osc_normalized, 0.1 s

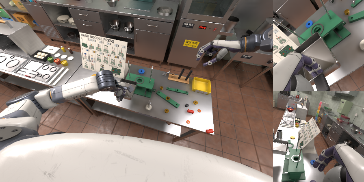R 565 -250 1144, -15 42 -90, 59 76 26, 26, tips 15 26 124, 24 67 125, 7 67 125, -10 40 66, -21 39 60. L 406 153 947, -25 4 -97, -96 14 25, 36, tips 15 -21 124, 24 -72 126, 7 -72 126, -10 -43 55, -22 -42 51. Base. Head 9 58. Camera 119 11 1503, 52 8 -85, 16 -99 0

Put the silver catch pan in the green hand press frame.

[0.000, 0.000, 0.000, 0.000, 0.000, 0.000, 0.45, 0.000, 0.000, 0.000, 0.000, 0.000, 0.000, 0.000, 0.000, 0.000, 0.000, 0.000, 0.000, 0.000, 0.000, 0.000, -0.024, -0.073, -0.107, 0.000, 0.000, 0.000, 0.57, 0.000, 0.000, 0.000, 0.000, 0.000, 0.000, 0.000, 0.000, 0.000, 0.000, 0.000, 0.000, 0.000, 0.000, 0.000, 0.000, 0.000, 0.000, 0.000, 0.000]
